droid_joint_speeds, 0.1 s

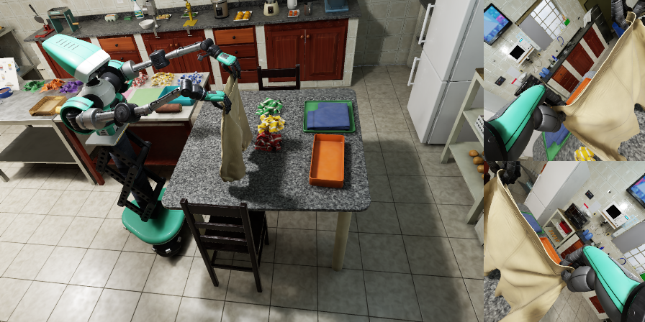R joints 94 7 -36 25 51 -63 -20, 749 -152 1280, 24 4 -97, 87 43 23, 0, tips 14 54 119, 26 57 126, 2 57 126, -13 50 122, -28 52 109. L joints 103 14 -81 27 92 -55 -16, 749 152 1289, 26 -3 -97, -87 43 -25, 0, tips 9 -52 119, 20 -52 124, 2 -62 128, -13 -50 122, -28 -52 109. Torso joints 376. Base. Camera 1117 -1378 2109, -19 71 -68, 98 14 -13

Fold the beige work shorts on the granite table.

[-0.43, 0.25, -0.01, 0.71, -0.07, 0.02, 0.33, 1.00, 0.000, 0.000, 0.000, 0.000, 0.000, 0.000, 0.000, 0.000, 0.000, 0.000, 0.000, 0.000, 0.000, 0.000, 0.000, -0.16, 0.19, 0.00, 0.31, -0.06, 0.21, 0.21, 1.00, 0.000, 0.000, 0.000, 0.000, 0.000, 0.000, 0.000, 0.000, 0.000, 0.000, 0.000, 0.000, 0.000, 0.000, 0.000, 0.000, 0.000, 0.000, 0.00]
